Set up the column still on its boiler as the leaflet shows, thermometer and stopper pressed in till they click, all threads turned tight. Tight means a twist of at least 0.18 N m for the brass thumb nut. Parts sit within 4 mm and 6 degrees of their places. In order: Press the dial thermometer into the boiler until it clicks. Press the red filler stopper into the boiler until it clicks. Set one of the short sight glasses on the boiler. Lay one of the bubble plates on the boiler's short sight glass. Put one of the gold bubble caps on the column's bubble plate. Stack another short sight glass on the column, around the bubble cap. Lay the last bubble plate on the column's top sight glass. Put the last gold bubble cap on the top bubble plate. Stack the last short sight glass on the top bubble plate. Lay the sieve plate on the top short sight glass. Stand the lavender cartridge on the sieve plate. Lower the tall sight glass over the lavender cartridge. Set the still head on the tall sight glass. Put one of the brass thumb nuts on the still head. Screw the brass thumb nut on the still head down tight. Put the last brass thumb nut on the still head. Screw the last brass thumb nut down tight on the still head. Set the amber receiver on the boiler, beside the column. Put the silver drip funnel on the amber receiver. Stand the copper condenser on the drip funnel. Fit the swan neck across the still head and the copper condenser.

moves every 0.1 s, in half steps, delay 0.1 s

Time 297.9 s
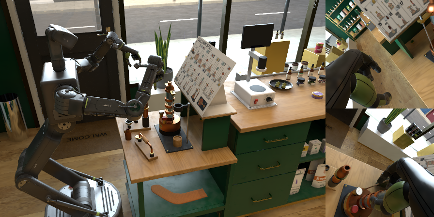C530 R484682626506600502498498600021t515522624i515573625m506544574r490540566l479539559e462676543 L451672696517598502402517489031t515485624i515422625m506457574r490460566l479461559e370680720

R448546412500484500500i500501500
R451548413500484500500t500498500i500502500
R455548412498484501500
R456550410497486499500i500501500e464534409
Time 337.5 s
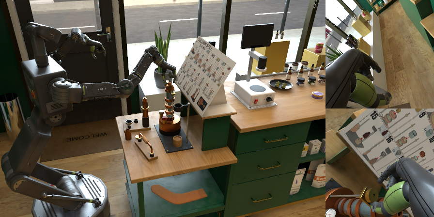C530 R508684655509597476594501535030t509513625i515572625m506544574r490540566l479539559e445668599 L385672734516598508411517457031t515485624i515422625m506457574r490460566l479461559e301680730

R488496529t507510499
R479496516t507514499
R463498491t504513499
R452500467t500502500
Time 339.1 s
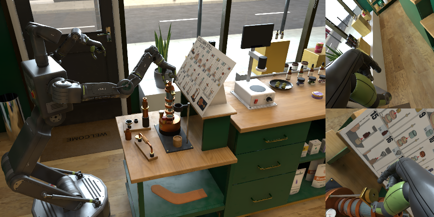C530 R509684654509597475594501535027t509516624i515572625m506544574r490540566l479539559e445669597 L385672734516599507411517457031t515485624i515422625m506457574r490460566l479461559e301680730

R488496529t509509500
R479496516t509514500
R463500491t504513499
R452500467t499502500
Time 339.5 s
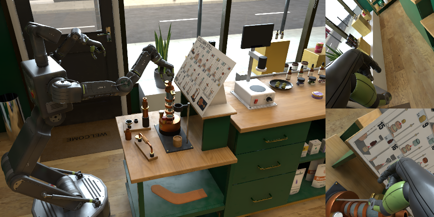C530 R504684659510597476593500536019t518524624i515572625m506544574r490540566l479539559e444669600 L385672735516599507411517457031t515485624i515422625m506457574r490460566l479461559e301680730

R470498457t497498500
R495496460
R505498461
R504500459t499499500i499493500
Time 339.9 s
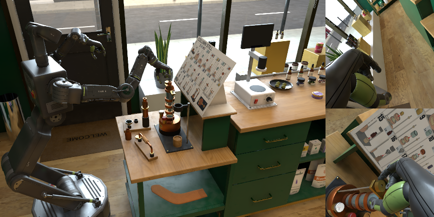C530 R501684652510597476593499536025t515522624i515580625m506544574r490540566l479539559e446674593 L385672735516599507411517457031t515485624i515422625m506457574r490460566l479461559e300680730

R507500467i500490500
R517498482i500489500
R537498505i500492499
R549498523i500499500
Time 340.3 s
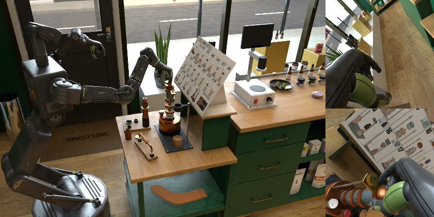C530 R505684648509597476594500535020t515522624i515569625m506544574r490540566l479539559e446673592 L385671734516598508411517457031t515485624i515422625m506457574r490460566l479461559e300680730

R528498532i500502500
R500498533i500504500
R491498534
R495496537t506504500
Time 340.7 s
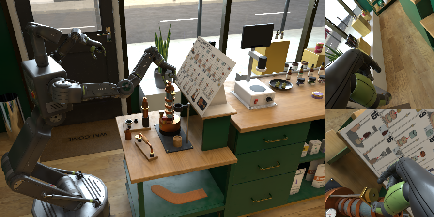C530 R508684655509597475594501535029t509514624i515572625m506544574r490540566l479539559e444668599 L385672734516598508411517457031t515485624i515422625m506457574r490460566l479461559e301680730

R489496531t508509500
R478496517t509514499
R463498491t505513499
R452500469t500502500e512534464
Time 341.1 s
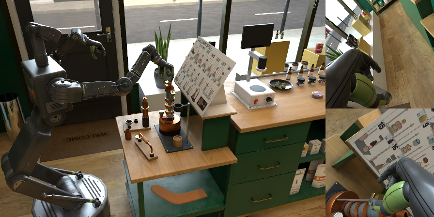C530 R504684659510597476593500536019t518524624i515573625m506544574r490540566l479539559e444670600 L385672735516599507411517457031t515485624i515422625m506457574r490460566l479461559e301680730

R464498471t498498500
hold
R495498496t498498500i500499500
Ri500497500
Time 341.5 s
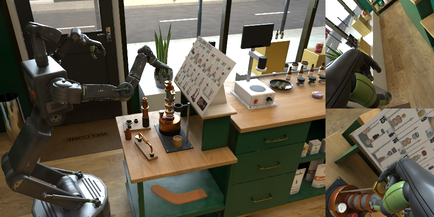C530 R499684656510597476593499536022t516522624i515575625m506544574r490540566l479539559e445673596 L385672735516598507411517457031t515485624i515422625m506457574r490460566l479461559e300680730

hold
Ri500497500
Ri500497500
R504498488
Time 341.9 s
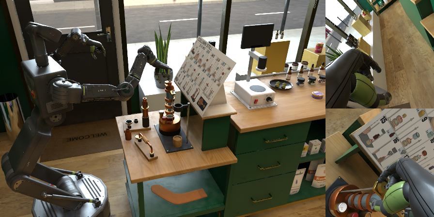C530 R499684656509597476593500536022t515521624i515574626m506544574r490540566l479539559e445673596 L385672735516598507411517457031t515485624i515422625m506457574r490460566l479461559e300680730

R510498475
R511500462i499497499
R507500455i498495499
R506500458i498490499
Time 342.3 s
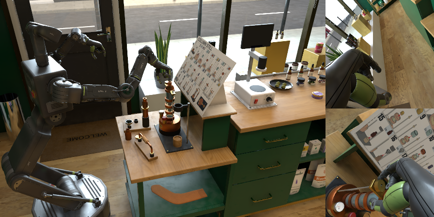C530 R501684651510597476593499536025t515521624i515580626m506544574r490540566l479539559e446674592 L385672735516599507411517457031t515485624i515422625m506457574r490460566l479461559e300679730

R512498471i499487499
R526498495i501490499
R547498517i500499500
R541500530i500503500
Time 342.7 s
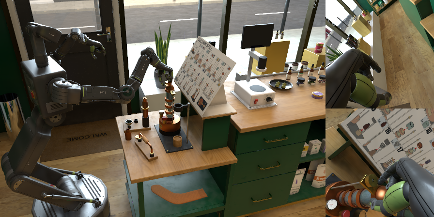C530 R507684649509597476593500535019t515521624i515568625m506543574r490540566l479539559e446672593 L385672734516598508411517457031t515485624i515422625m506457574r490460566l479461559e300680730

R512498533i500504500
R493496533
R493494538t504503500
R493494533t507507500
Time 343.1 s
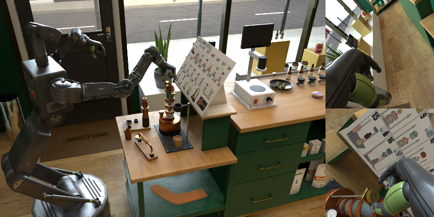C530 R508685656509597475594501535031t509512624i515572625m506544574r490540566l479539559e444668600 L385671734516598508411517457031t515485624i515422625m506457574r490460566l479461559e301680730

R483496525t509512500
R470498505t507515499
R454500480
R459498460t499500500
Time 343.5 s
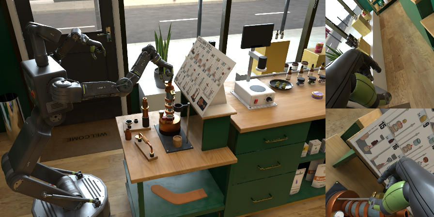C530 R502685658510597476593500536018t518525624i515572625m506544574r490540566l479539559e444671599 L385672735516599507411517457031t515485624i515422625m506457574r490460566l479461559e300680730

R486496457t497497500
R503498460
R503500460
R504500462t499499500i500492499
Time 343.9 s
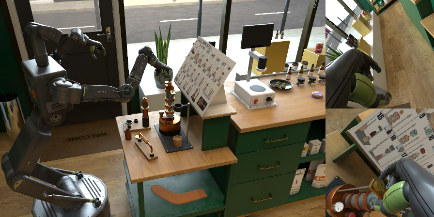C530 R501684651510597476593499536025t515522624i515580626m506544574r490540566l479539559e446675592 L385672735516599507411517457031t515485624i515422625m506457574r490460566l479461559e300680730

R511498474i501489499
R527498494i501490499
R546498516i500497500
R540500529i500502500
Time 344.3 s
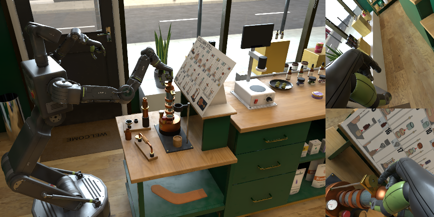C530 R507684649509597476593500536020t515522624i515569625m506544574r490540566l479539559e446672593 L385672734516598508411517457031t515485624i515422625m506457574r490460566l479461559e300680730

R512498533
R495496532
R493494538t505503500
R493494533t507507500
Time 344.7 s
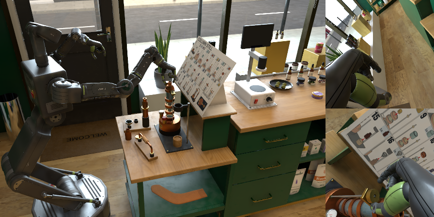C530 R508685656509597475594501535031t509512624i515572625m506544574r490540566l479539559e444668600 L385671734516598508411517457031t515485624i515422625m506457574r490460566l479461559e301680730

R485496524t509512500i500500501
R472498504t506515499
R453500478t502509499
R458500461t499500500e513534458
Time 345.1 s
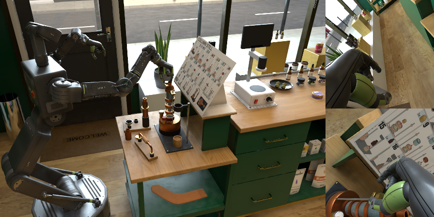C530 R502685658510597476593500536018t518525624i515572626m506544574r490540566l479539559e444671599 L385672735516599507411517457031t515485624i515422625m506457574r490460566l479461559e300680730

R484498458t498497501
R503498460
R504498459t498498500i499495499
R505498463i499491499
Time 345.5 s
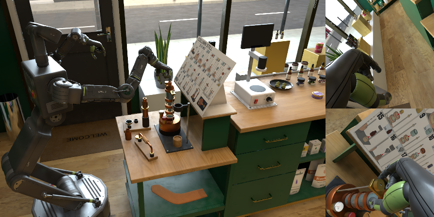C530 R501684651510597476593499536025t516522625i515580626m506544574r490540566l479539559e446675592 L385672735516599507411517457031t515485624i515422625m506457574r490460566l479461559e300680730

R511498474i499489498
R526498493i500490499
R548498514i500497499
R540498529i500501500
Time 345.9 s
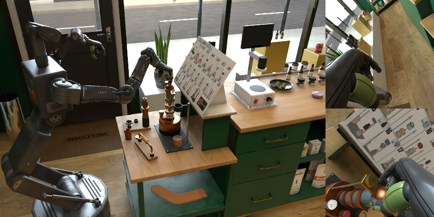C530 R507684649509597476593500535020t515522624i515569625m506543574r490540566l479539559e446672593 L385672734516598508411517457031t515485624i515422625m506457574r490460566l479461559e300680730

R512498533i500503501
R493498526
Rt504503500
Rt507506500
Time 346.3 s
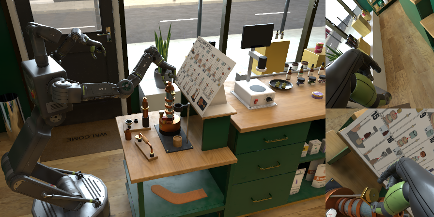C530 R508685654509597476593500536026t510516624i515572626m506544574r490540566l479539559e445669598 L385672734516598508411517457031t515485624i515422625m506457574r490460566l479461559e301680730

Rt507507500
Rt508508500
R499498510t508510499
R501498523t508511499
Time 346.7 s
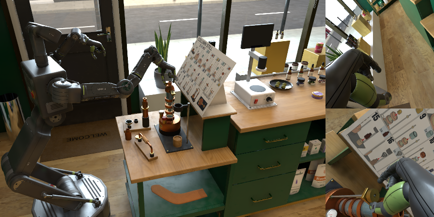C530 R508685654509597476593500536028t512515625i515572626m506544574r490540566l479539559e445669598 L385672735516598508411517457031t515485624i515422625m506457574r490460566l479461559e301680730

R496496531t509513499
R488498525t509517498
R473498503t504516498
R454498477t498502500
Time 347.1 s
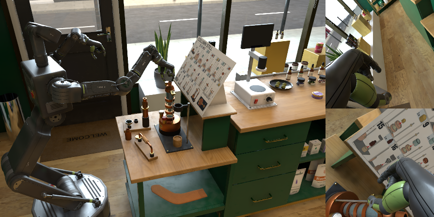C530 R505685660509597476593500536015t521528623i515572626m506544574r490540566l479539559e444668601 L385672735516599507411517457031t515485624i515422625m506457574r490460566l479461559e301680730

R456498462t495495501
R480498458t495493501
R501498461
R506500458
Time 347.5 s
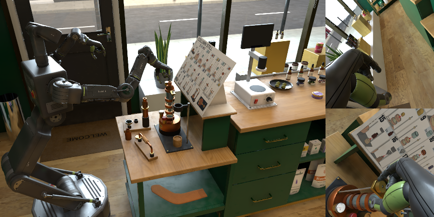C530 R500684653510597477593499536024t516523624i515579626m506544574r490540566l479539559e446674594 L385672735516598507411517457031t515485624i515422625m506457574r490460566l479461559e300680730

R505500461i500491499
R510498472t499499500i500489498
R525498491i501490498
R545498514i500497499
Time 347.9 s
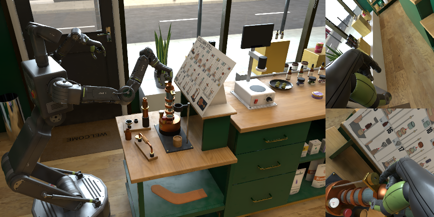C530 R504684648509597476594500535020t515522624i515570625m506544574r490540566l479539559e447675591 L385671734516598508411517457031t515485624i515422625m506457574r490460566l479461559e300680730

R543500529i500502501
R515498533
R493496533
R492496536t504503500
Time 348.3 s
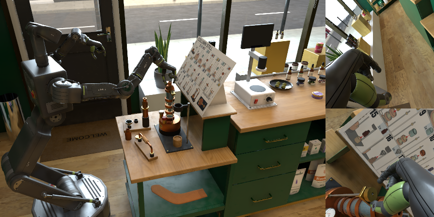C530 R508685654509597475594501535027t510516624i515572626m506544574r490540566l479539559e445669598 L385672735516599507411517457031t515485624i515422625m506457574r490460566l479461559e301680730

R493496533t507506500
R486496526t508511500
R474498507t507514499
R455500482t503509499
